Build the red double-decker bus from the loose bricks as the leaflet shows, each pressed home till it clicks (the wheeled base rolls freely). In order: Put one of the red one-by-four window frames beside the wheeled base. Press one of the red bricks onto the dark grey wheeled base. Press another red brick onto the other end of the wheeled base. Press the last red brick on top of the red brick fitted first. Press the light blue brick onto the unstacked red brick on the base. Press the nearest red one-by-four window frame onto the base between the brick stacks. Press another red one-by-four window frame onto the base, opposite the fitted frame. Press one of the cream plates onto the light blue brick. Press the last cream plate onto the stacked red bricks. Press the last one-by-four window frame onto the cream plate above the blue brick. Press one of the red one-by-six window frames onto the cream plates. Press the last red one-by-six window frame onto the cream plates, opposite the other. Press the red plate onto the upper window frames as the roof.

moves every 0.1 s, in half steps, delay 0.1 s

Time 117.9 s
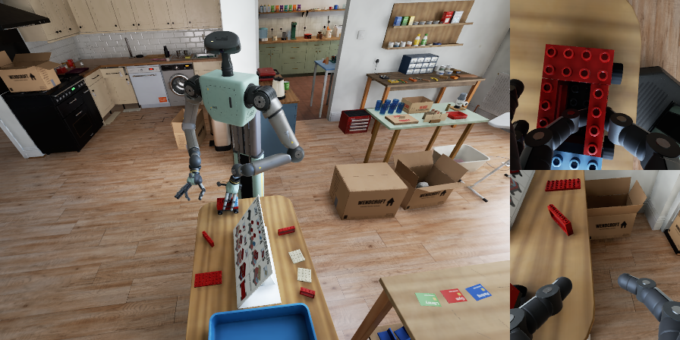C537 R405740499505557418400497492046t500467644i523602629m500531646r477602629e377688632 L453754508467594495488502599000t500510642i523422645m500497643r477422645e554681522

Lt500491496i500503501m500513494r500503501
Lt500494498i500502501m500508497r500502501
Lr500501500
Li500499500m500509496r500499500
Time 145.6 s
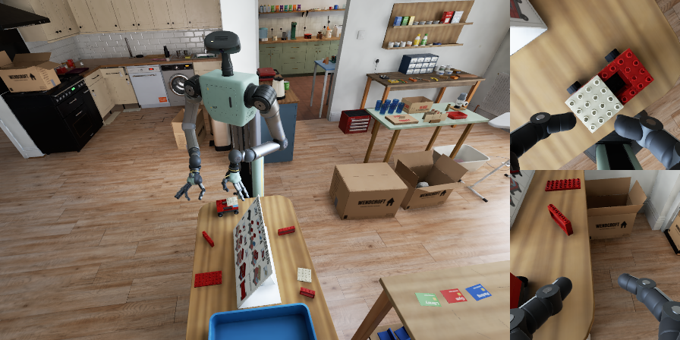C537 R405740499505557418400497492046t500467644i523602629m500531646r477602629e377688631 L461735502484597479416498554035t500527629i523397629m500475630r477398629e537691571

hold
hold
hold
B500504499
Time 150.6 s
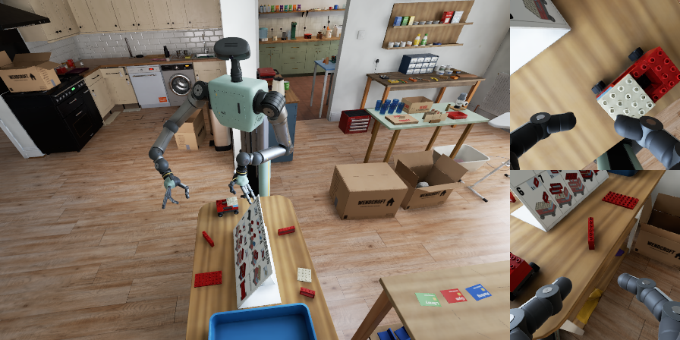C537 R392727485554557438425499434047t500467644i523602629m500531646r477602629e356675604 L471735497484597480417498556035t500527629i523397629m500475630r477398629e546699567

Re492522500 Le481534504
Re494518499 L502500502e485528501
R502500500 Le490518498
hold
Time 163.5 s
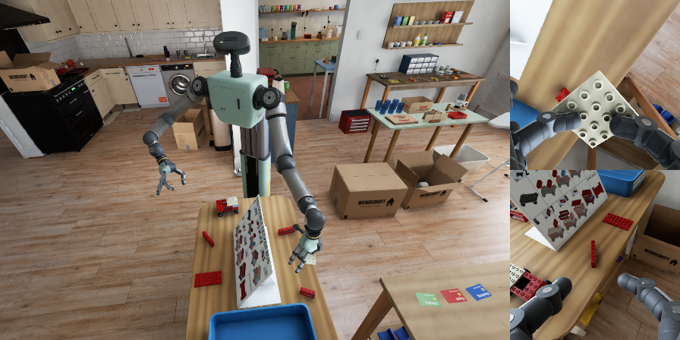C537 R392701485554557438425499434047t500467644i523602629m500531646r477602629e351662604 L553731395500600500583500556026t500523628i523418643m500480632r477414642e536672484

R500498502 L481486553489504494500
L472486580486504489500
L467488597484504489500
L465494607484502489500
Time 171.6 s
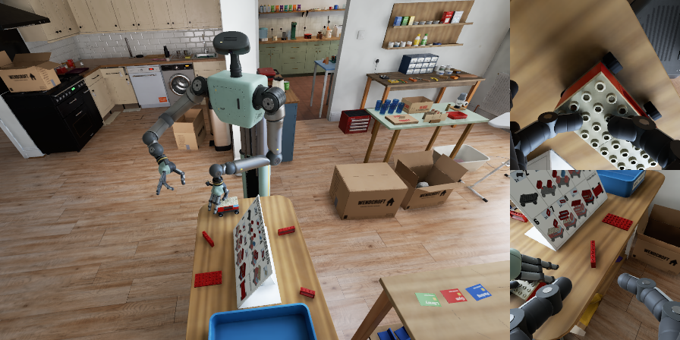C537 R392701485554557438425499434047t500467644i523602629m500531646r477602629e351662604 L445751500503600496556501583022t500521627i523418643m500481630r477414642e526697539

L504498503t500504502i500487492m500498500r500492494
L502498502t500506502i500484489m500494500r500488490
L502494500t500506502i500487491r500489491
L502490500t500506501i500490492r500489491
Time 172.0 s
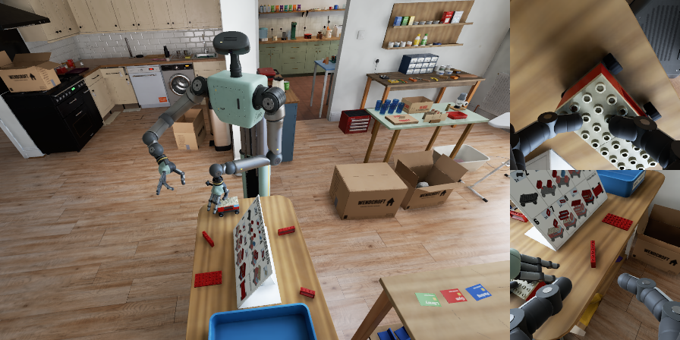C537 R392701485554557438425499434047t500467644i523602629m500531646r477602629e351662604 L445751500503600496556501583025t500522628i523408637m500480630r477409638e526697539

L502480500r500493494
L504472503t500501500m500499500r500494495
L504462503r500497498
L504458501r500496496
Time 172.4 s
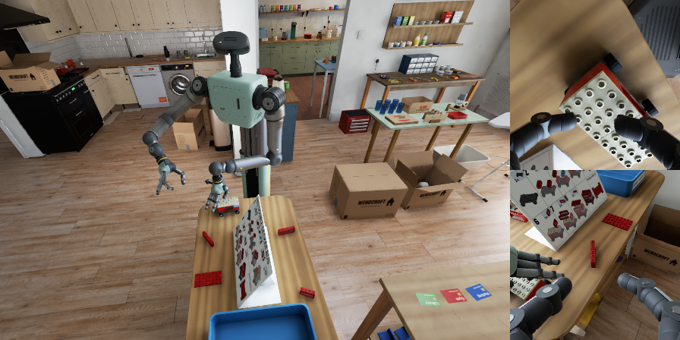C537 R392701485554557438425499434047t500467644i523602629m500531646r477602629e351662604 L445747500503600496556501583035t500527629i523398630m500476631r477402633e526697539

L502462500r500497497
L502472500
L502484500
hold
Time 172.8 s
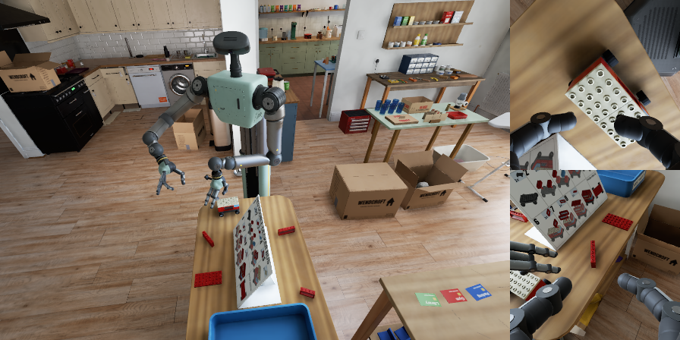C537 R392701485554557438425499434047t500467644i523602629m500531646r477602629e351662604 L445739500503600496556501583034t500527629i523398629m500475631r477398630e525697538

hold
hold
R504500501 L504498503
R504508501e501510496 Le494508499
R504518501e500520498 L502498500e493520497
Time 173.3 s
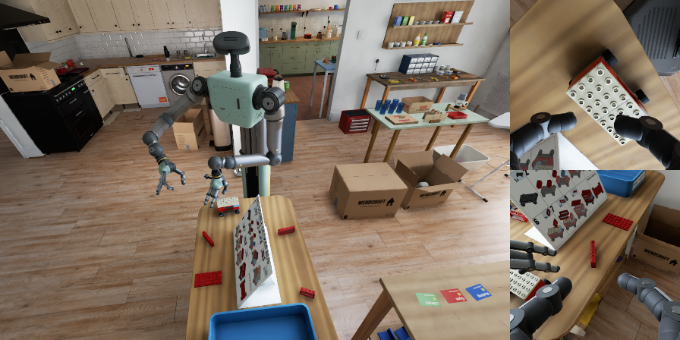C537 R392702485554557438425499434047t500467644i523602629m500531646r477602629e351662604 L445738501503600496556501583034t500527629i523398629m500475631r477398629e525697538

R502526502e500528498 Le491528494
R502528500e500532498 Le489532494
R502530500e501534496 L504498503e489534494
R504530501e501532496 Le489532494
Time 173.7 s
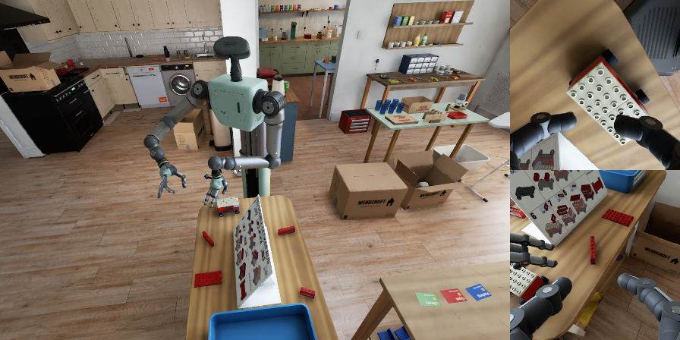C537 R392708485554557438425499434047t500467644i523602629m500531646r477602629e351668604 L445738500503600496556501583034t500527629i523398629m500475631r477398629e524703537

R504524501e500528498 L504500501e489526494
R504516501e500518498 Le491518496
R502508500e500510498 L502500500
hold
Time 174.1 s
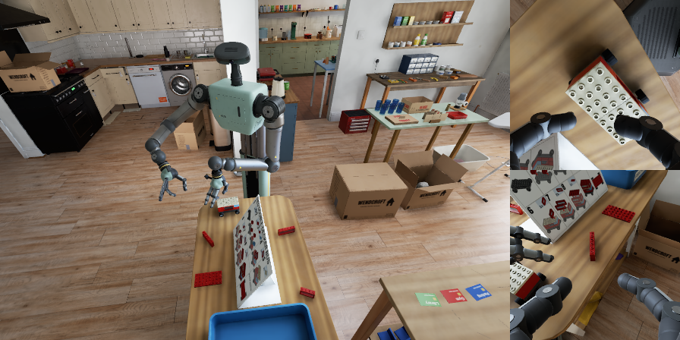C537 R392713485554557438425499434047t500467644i523602629m500531646r477602629e351674604 L445738500503600496556501583034t500527629i523398629m500475631r477398629e522708536

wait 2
Lt500504504m500496504
Lt500516514m500483513
Lt500534518m500465517
Lt500543512m500461512
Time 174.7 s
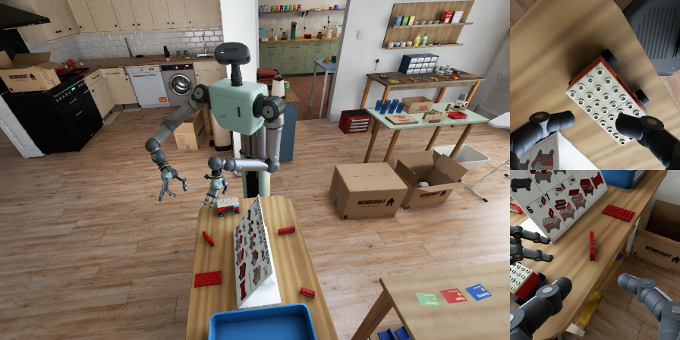C537 R392713485554557438425499434047t500467644i523602629m500531646r477602629e351674604 L445739500503600496556501583043t500531633i523398629m500470635r477398629e522709536

Lt500535504m500468504
Lm500482499
Lt500509498
hold
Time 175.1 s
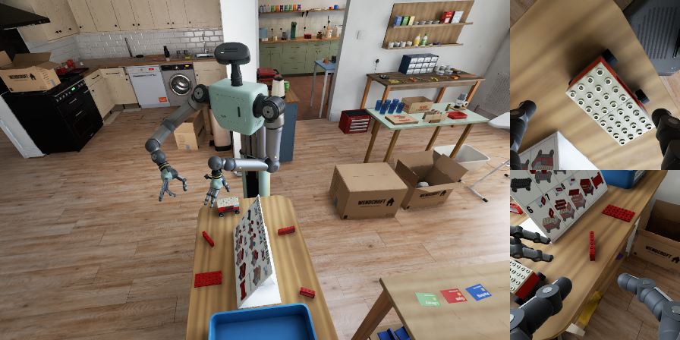C537 R392713485554557438425499434047t500467644i523602629m500531646r477602629e351674604 L445739500503600496556501583126t500572646i523398629m500429647r477398629e522709536

L502498502t500500499m500501500
L494498519504496503500t500496500m500505500
L484498540507488507500t500493500m500508500
R504498503 L478500561508482514500t500490500m500510500
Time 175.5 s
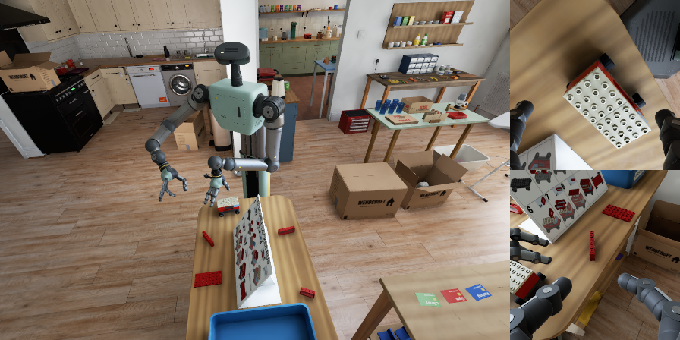C537 R392713485554557438425499434047t500467644i523602629m500531646r477602629e351674604 L444738503502600498554501584125t500572645i523398629m500430647r477398629e522709537

L475500575510476520500t500489500m500511500
L481500576512474525500t500491500m500511500
L486498571510474524500t500493500m500511500
L494498562510474524500t500494500m500510500
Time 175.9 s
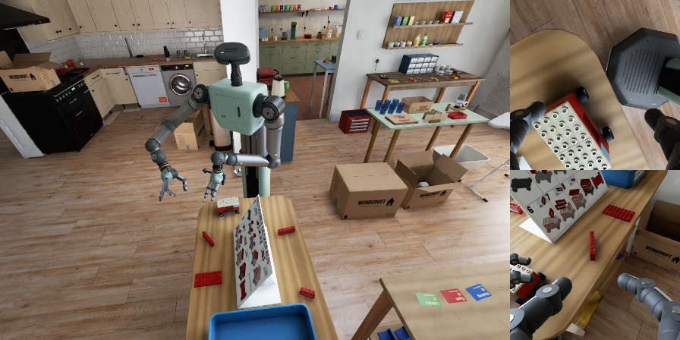C537 R392713485554557438425499434047t500467644i523602629m500531646r477602629e351674604 L438739519487599504538501593101t500561646i523398629m500443647r477398629e525709546

L500498553509474526500t500494499m500504500
L507496548507474526500t500493499m500504500
L512494543505474525500t500498500
L517494536503474527500t500495501i500503503m500517499r500503502
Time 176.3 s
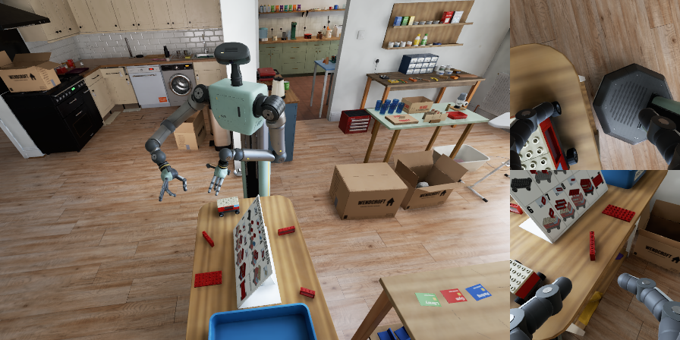C537 R392713485554557438425499434047t500467644i523602629m500531646r477602629e351674604 L438738530468595505518501598087t500554645i523398629m500450647r477398629e535707558

L522494533503474527500t500502500i500499500m500501500r500499500
L527492528501474527500t500498500
L533492519499474526500t500496499i500499499m500494500
L543492510497474526500t500497499m500496499e521400667
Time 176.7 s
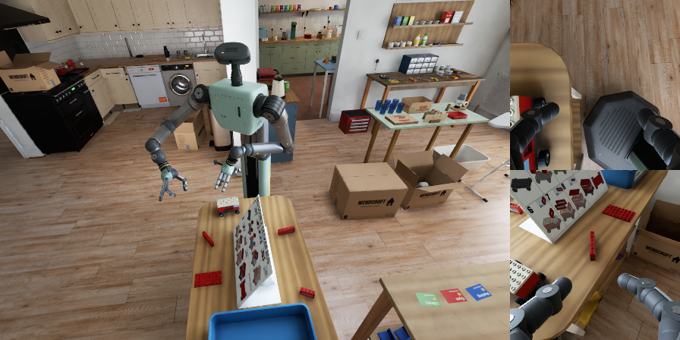C537 R392713485554557438425499434047t500467644i523602629m500531646r477602629e351674604 L442736536450587498498501600083t500554646i523398630m500454647r477397629e549700574

L549494508497474526500i500499499m500498500
L555492500495476526500t500499500i500497497
L561490491495474527500i500497497
L569490481495474527500
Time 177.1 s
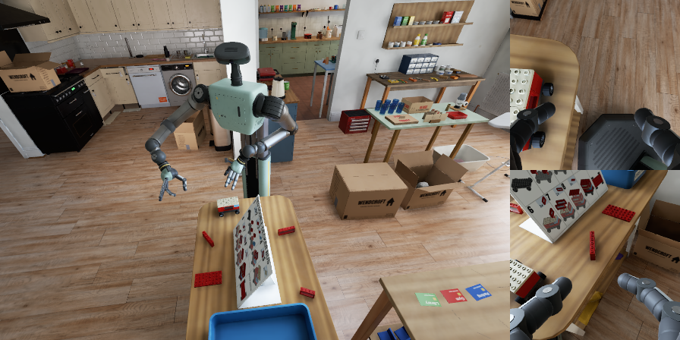C537 R392713485554557438425499434047t500467644i523602629m500531646r477602629e352674604 L452735537436576485478501598082t500551645i523399631m500451647r477397629e558680600

L577490472493474527500
L569490469492480521500i500497497
L559492469493484515500
L555496468495484513500e566466456
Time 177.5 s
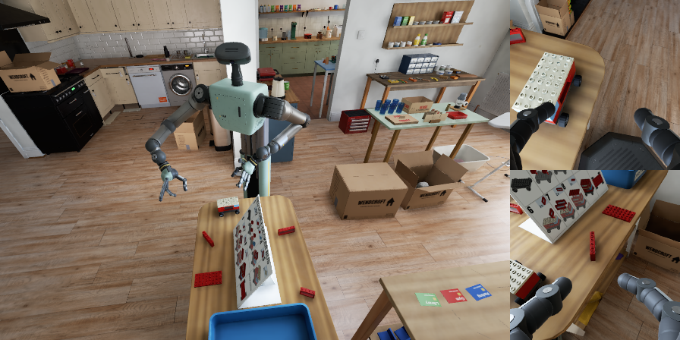C537 R392713485554557438425499434047t500467644i523602629m500531646r477602629e352674604 L468733530429563470461501592082t500550645i523400631m500451647r477397629e575667599

L558498462495484513500e599468399
L566498452493486513500e612464353
L576498443494484511500e594458339
L580498436494484511500e572454341
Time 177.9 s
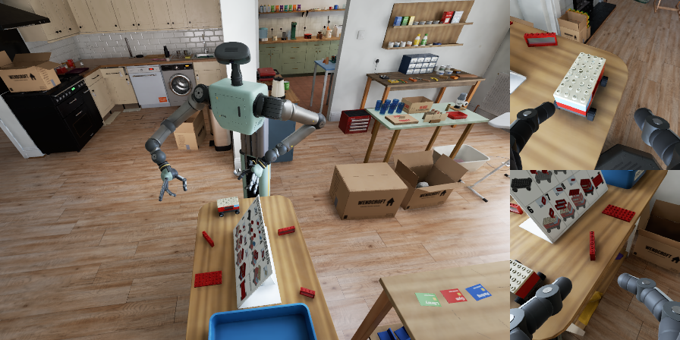C537 R392713485554557438425499434047t500467644i523602629m500531646r477602629e352674604 L481732520427555459451501587082t500550645i523400631m500451647r477397629e594659579

L576502433496486509500e547454352
L573502431497486506500e528456367
L562502441497488504500e514462397
L532502470e504482450
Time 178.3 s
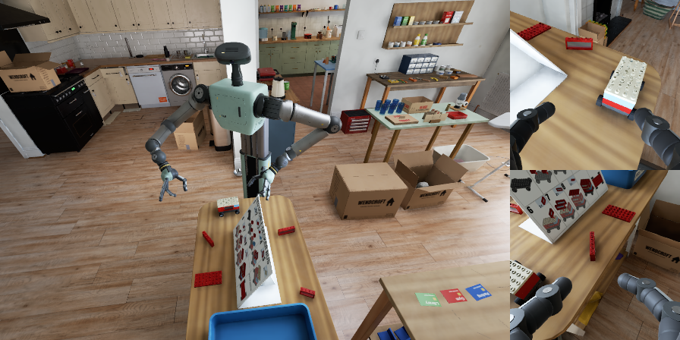C537 R392713485554557438425499434047t500467644i523602629m500531646r477602629e352674604 L498732504429549450442500582082t500550645i523400631m500451647r477397629e606649545

L509500494e500498490
L501500504498498500500e499506506
hold
hold
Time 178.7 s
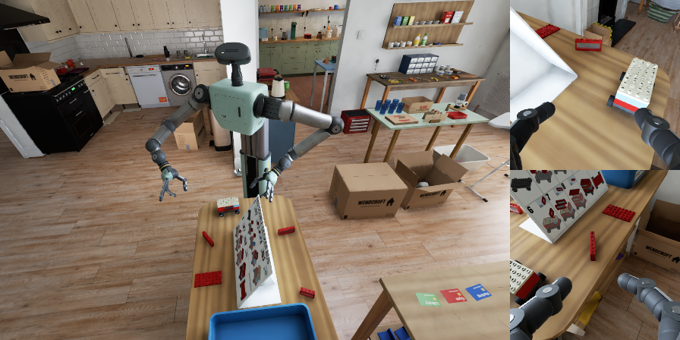C537 R392713485554557438425499434047t500467644i523602629m500531646r477602629e351674604 L501732502430548448441500581082t500550645i523400631m500451647r477397629e607646539

hold
hold
L500500502
hold
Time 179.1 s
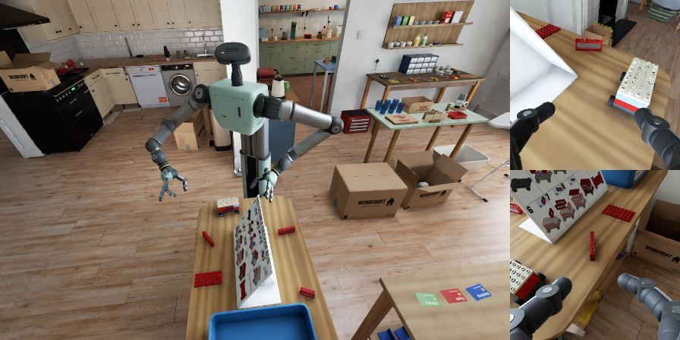C537 R392713485554557438425499434047t500467644i523602629m500531646r477602629e352674604 L500732502430548448441500580082t500550645i523400631m500451647r477397629e607646539

hold
hold
L528502469500496500500e500482457
L557506436500492502500e498466416
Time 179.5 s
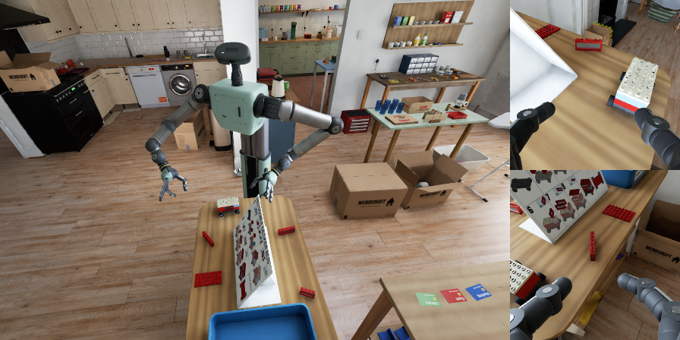C537 R392713485554557438425499434047t500467644i523602629m500531646r477602629e352674604 L501732502430548448440500580082t500550645i523400631m500451647r477397629e607647539

L567508419500490502500e492462403
L565508417500490502500e484464403
L563508418500490500500e476466404
L560508420500490500500e475468418
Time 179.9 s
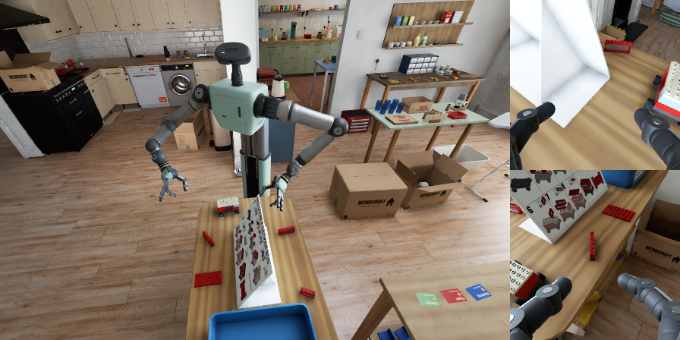C537 R393713485554557438425499434047t500467644i523602629m500531646r477602629e352674604 L516734483433547443435500576082t500550645i523400631m500451647r477397629e605639519

L557508415500490498500e476474436
L556508413500490498500e480476453
L554510413501490496500
L552512410503490496500
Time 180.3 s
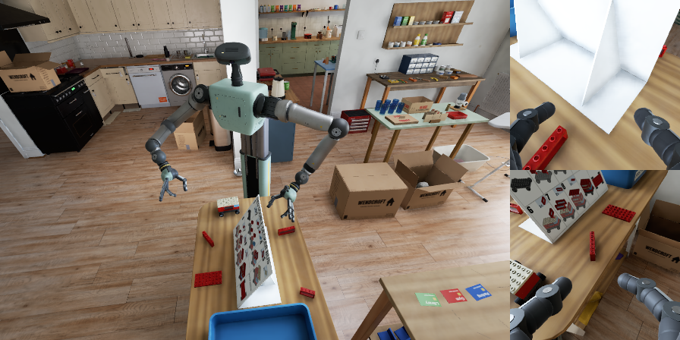C537 R392713485554557438425499434047t500467644i523602629m500531646r477602629e351674604 L528736464437548439430500571082t500550645i523400631m500451647r477397629e600632504

L546512409503488496500
L544512411503488496500
L540512408503488496500
L539512406503488496500
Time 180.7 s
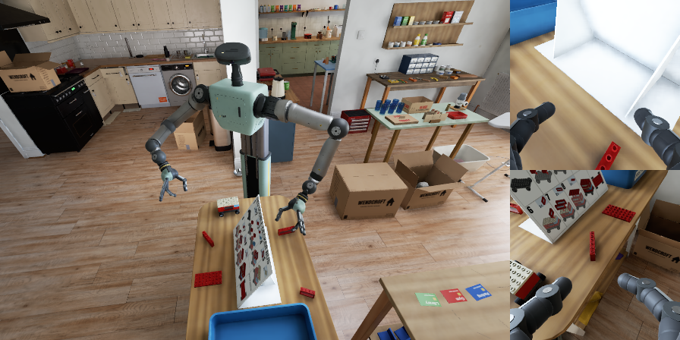C537 R393713485554557438425499434047t500467644i523602629m500531646r477602629e351674604 L539739443443551435424500565082t500550645i523400631m500451647r477397629e598631501

L537512405503488494500
L535512403505488495500
L531512402505486497500
L529512402503484496500
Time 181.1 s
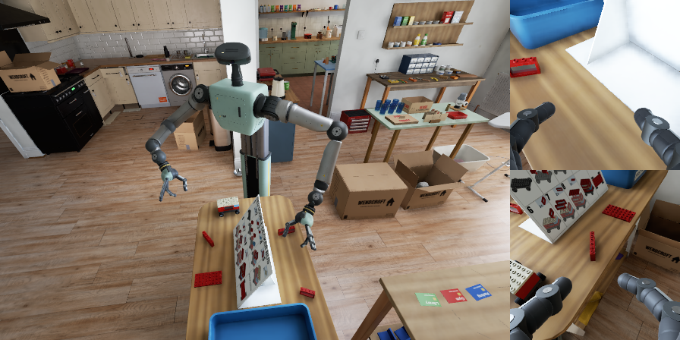C537 R393713485554557438425499434047t500467644i523602629m500531646r477602629e351674604 L547743422451554432419500558082t500550645i523400631m500451647r477397629e599636504

L527514401503484494500
L523514401503484494500
L519514400505482497500
L517516399505480497500e447586481
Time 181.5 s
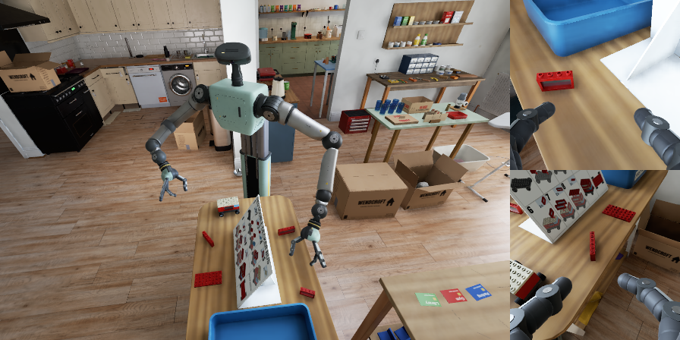C537 R393713485554557438425499434047t500467644i523602629m500531646r477602629e351674604 L553747400460557428412500548082t500550645i523400631m500451647r477397629e596651506

L515520401503478496500
L512528409502478498500
L505528432500482498500
L502528458500488498500
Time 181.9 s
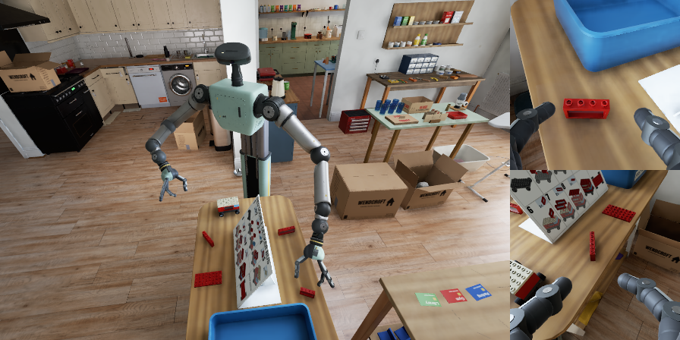C537 R393713485554557438425499434047t500467644i523602629m500531646r477602629e351674604 L555753379472559424406499534082t500550645i523400631m500451647r477397629e582668499

L501516482
L501502496498498500500
hold
hold
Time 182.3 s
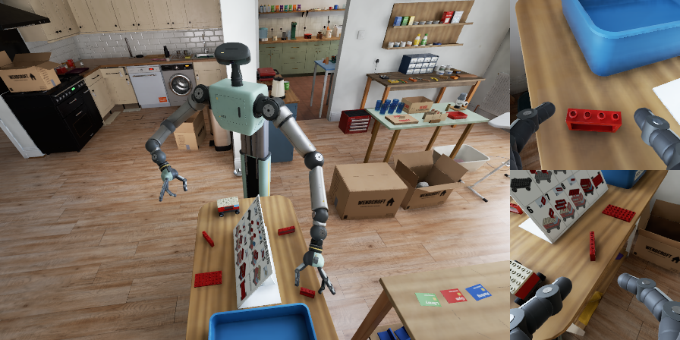C537 R393713485554557438425499434047t500467644i523602629m500531646r477602629e351674604 L555757375475559423405500531082t500550645i523400631m500451647r477397629e574672495

hold
hold
L497496504
L497494504
L499492504
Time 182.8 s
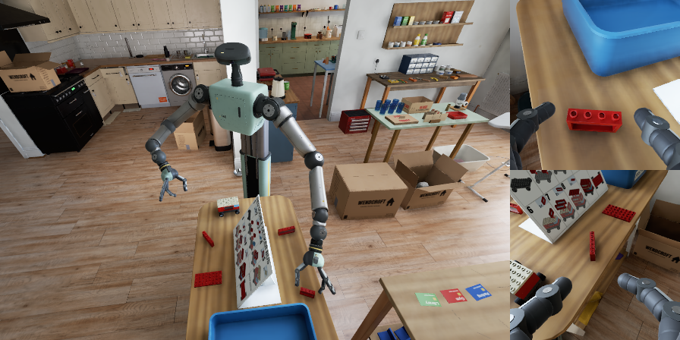C537 R392713485554557438425499434047t500467644i523602629m500531646r477602629e351674604 L555757375475559423405500531082t500550645i523400631m500451647r477397629e574673495

hold
hold
hold
R521500508500494500500t500502500m500497500 L500510498498500500500t500497500i500498498m500503500
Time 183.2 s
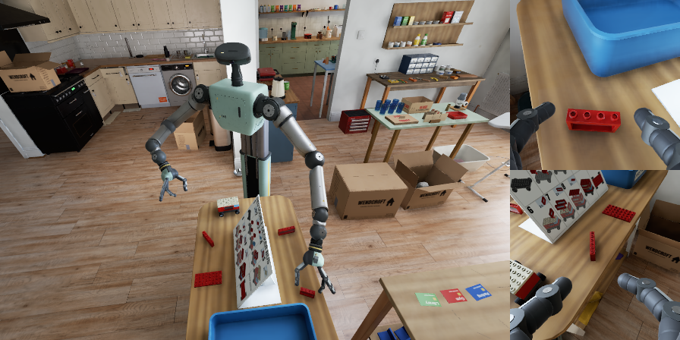C537 R393713485554557438425499434047t500467644i523602629m500531646r477602629e351674604 L555756375475559423405500531082t500550645i523400631m500451647r477397629e574672495

R546504515500488500500t500506500m500494500 L502522492496500501500t500495500m500505500
R571510522500480500500t500509500m500490500 L499524494
R587514525500472500500t500511500m500489500 L500518500m500505500
R591518526500468500500t500511500m500490500 L502510502m500505500
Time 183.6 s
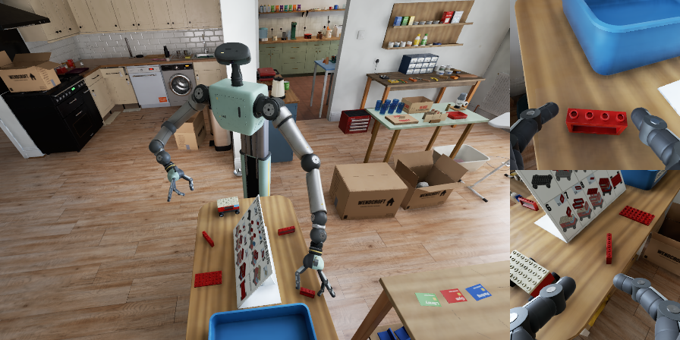C537 R404715488560557445433499426035t500472644i523602629m500525646r477602629e353676603 L555761373474557422405500531074t500547645i523400632m500455647r477397629e569675493

R590522528500466500500t500503500m500495499 L502504502m500505500
R588526527502464500500t500511497i500496504m500482494r500496504 Lt500498500m500505500
R585530525502464500500t500501500i500500499m500498500r500500499 Lt500497500m500505500
R581538522500464500500t500501501i500501499m500502501r500501499 Lt500496500m500505500
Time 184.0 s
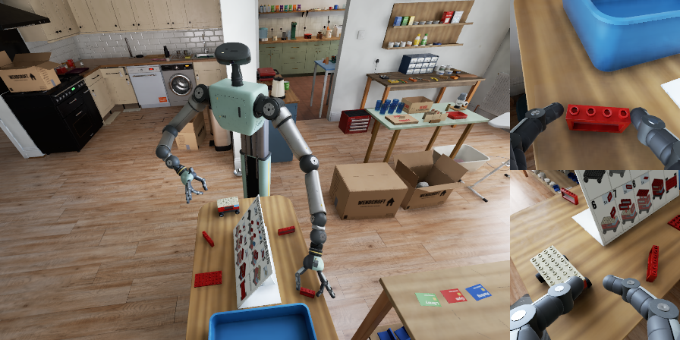C537 R424720494572558462454499411013t500481644i523601630m500512644r477601630e356679595 L556762373475557422405500531068t500545645i523400632m500461647r477397629e567676492

R579546521500466500500t500508498i500499501m500491497r500499501 Lt500495500m500505500
R571560522502470500500t500499501i500502499m500503501r500502499 Lm500505500
R557570519502474502500t500501500m500499500 L499492504t500499500m500502500
R536564513500482502500t500498502m500507503 L499472506t500489499i500499499m500517497r500503503
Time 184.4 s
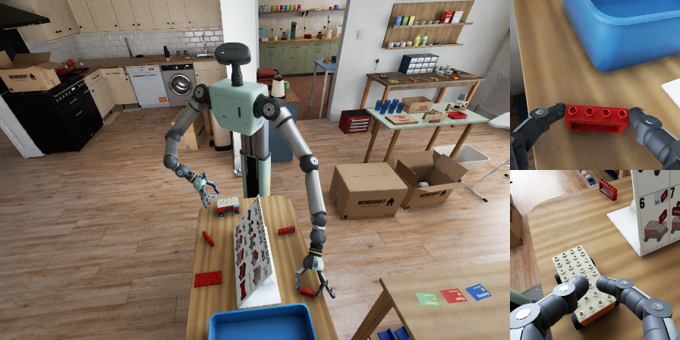C537 R441732498579558482477500403008t500484644i523602630m500510644r477602630e363683583 L556762373475558422405500531061t500542645i523400632m500464647r477397629e567676492

R515550507t500499501 L497448514t500478496i500502501m500533490r500506505
R503526505 L494434540t500470493i500505504m500542483r500506505
R499508506500500500500 L491432569i500506504r500506505e589446554
L483442590t500469492i500504503m500542483r500506505e585436553
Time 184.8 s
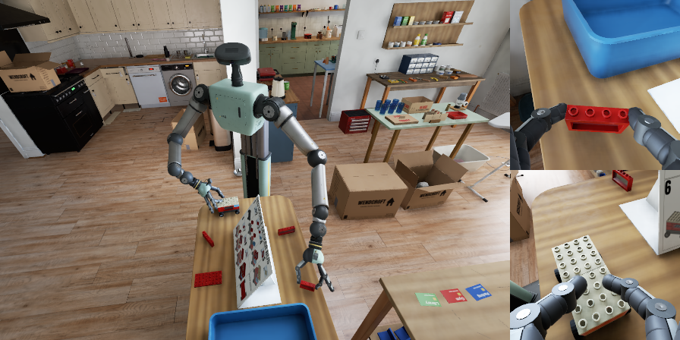C537 R444741499580558486483500402015t500483645i523602630m500515647r477602630e367686579 L555752379475558422405500530057t500541645i523406636m500466646r477402633e578671498

L475458597i500503502r500506505
L470472602r500507505
L467476606502502500500
L465482605e537460542
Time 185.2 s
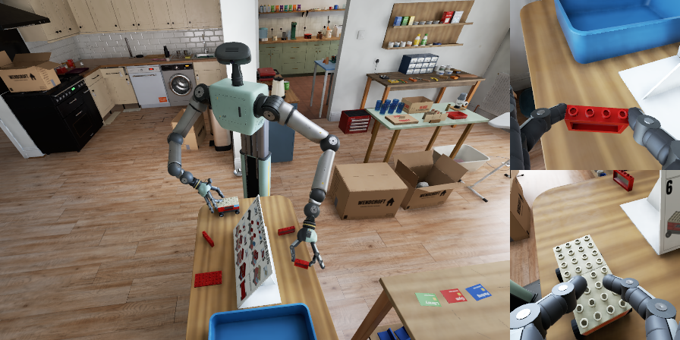C537 R444741499580558486483500401015t500483645i523602630m500515647r477602630e367685579 L551743399475558422405500530057t500541645i523413641m500466646r477409639e595657509

R500498502 L463486605i500498499r500503502e528496565
L465488607r500504502e521526592
L466486603e512542608
L462486601500502502500e500548614
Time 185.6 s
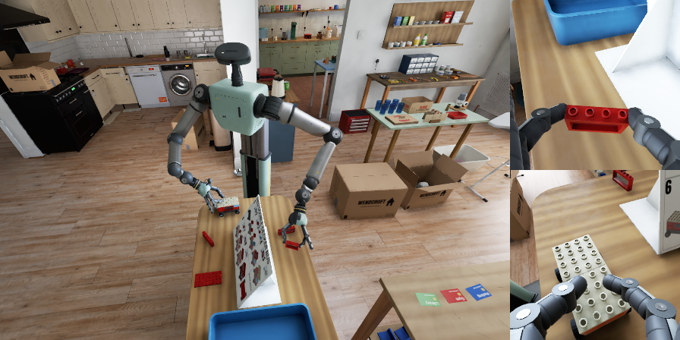C537 R444741499580558486483500401015t500483645i523602630m500515647r477602630e367686579 L543740421475558423405500531057t500541645i523412641m500466646r477414641e602653523

L459488598498506502500r500503502e498530593
L455492597498514500500r500504502
L451494596500522500500
L449494594500526500500e513470529
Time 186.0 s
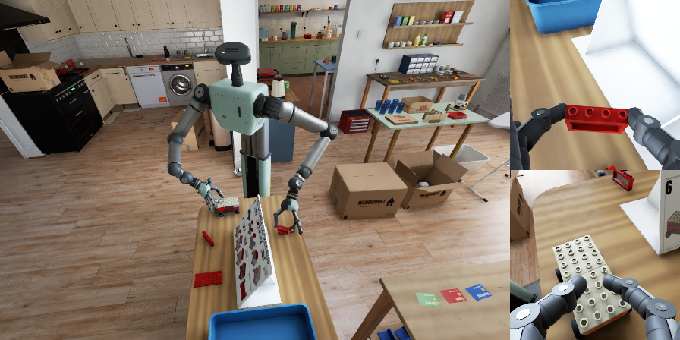C537 R444741499580558486483500401015t500483645i523602630m500515647r477602630e367686579 L534738443470558425407500537057t500541645i523411640m500466646r477417643e602659543

L447494594500532500500
L445496593500536500500r500502501
L444496589500536500500
L441496584500538500500e504490521
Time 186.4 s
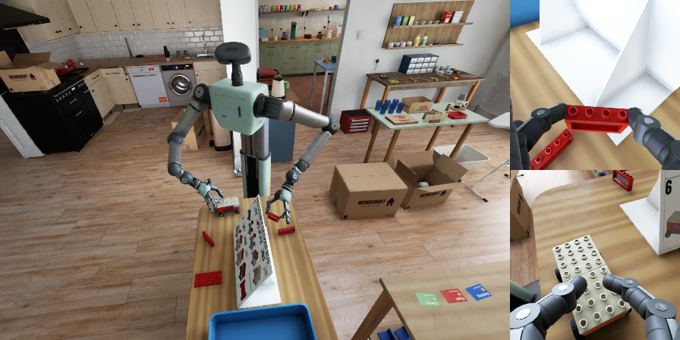C537 R444741499580558486483500401015t500483645i523602630m500515647r477602630e367685579 L522737463453559434419500558057t500541645i523411640m500466646r477420644e605652548

L440496580500538500500e498504532
L438494576500536500500e499504518
L434496577500538500500e503498486
L431498572500538500500
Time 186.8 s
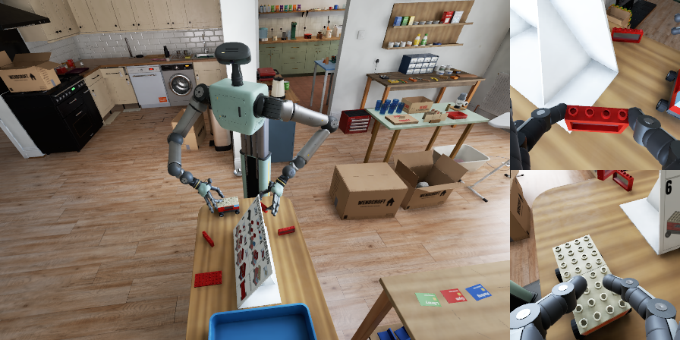C537 R444741499580558486483500401015t500483645i523602630m500515647r477602630e367685579 L508737480437559450438500578057t500541645i523411640m500466646r477421645e605652553

L426496569500538500500
L420496564500536500500
L417498561502534500500
L412498556500532500500
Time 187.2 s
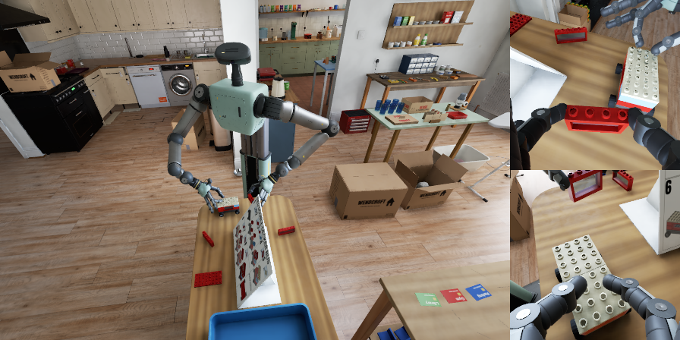C537 R444741499580558486483500401015t500483645i523602630m500515647r477602630e367686579 L493736493426559466459500591057t500541645i523411640m500466646r477421645e604654546

L411498548500528500500
L424502532500518500500
L444506518500510500500
L470510508
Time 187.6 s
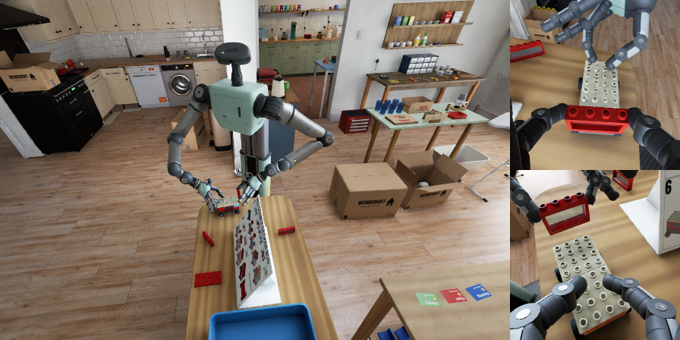C537 R444741499580558486483500401015t500483645i523602630m500515647r477602630e367686579 L473737503421559482478500598057t500541645i523411640m500466646r477421645e598667540

L491510504
hold
L502502502
hold
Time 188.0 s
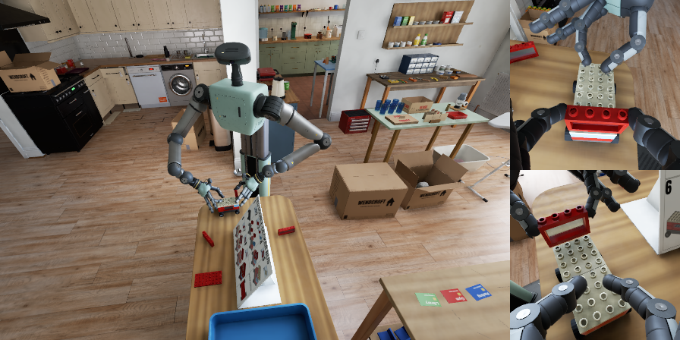C537 R444741499580558486483500401015t500483645i523602630m500515647r477602630e367686579 L470739504421558483479500598057t500541645i523411640m500466646r477421645e595671540

hold
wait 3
R499496504
L500500502
hold
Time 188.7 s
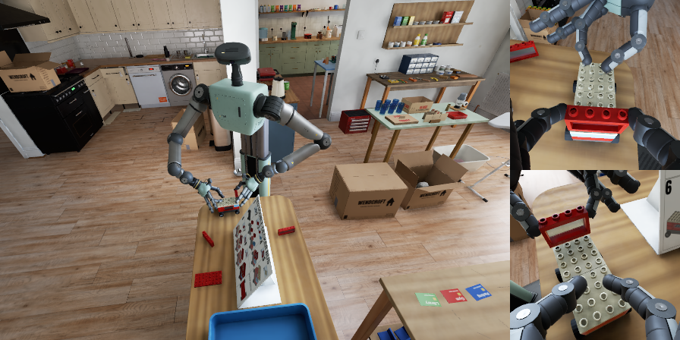C537 R444741499580558486483500401015t500483645i523602630m500515647r477602630e367686579 L470739504421558483479499598057t500541645i523411640m500466646r477421645e595671540

hold
hold
R500510502 L500502500
R499522504498502498500 L498506500502500500500
R499524504
